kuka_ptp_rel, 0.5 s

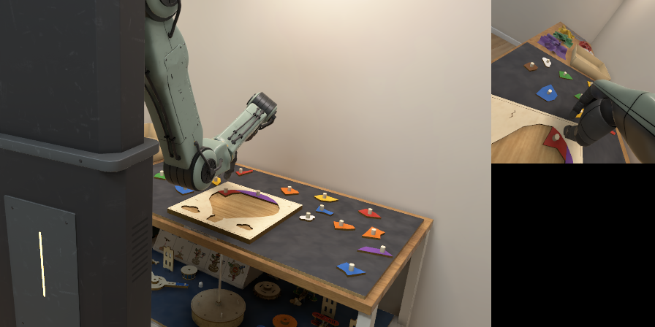R joints 8 18 92 36 -95 -62, 612 49 82, 0 2 -100, 47 88 1, 7, tips 20 37 148, 21 75 150, 8 51 88, -13 48 79. Torso joints 643. Base. Camera -655 -477 579, 89 32 -32, 36 -93 8

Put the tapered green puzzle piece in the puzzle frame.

PTP_REL {A1 -14.89, A2 3.23, A3 -5.51, A4 -19.98, A5 19.77, A6 36.43}
GRIP(7.1)
SET_middle({middle_x 0.0, middle_y 0.5, middle_z 1.0})
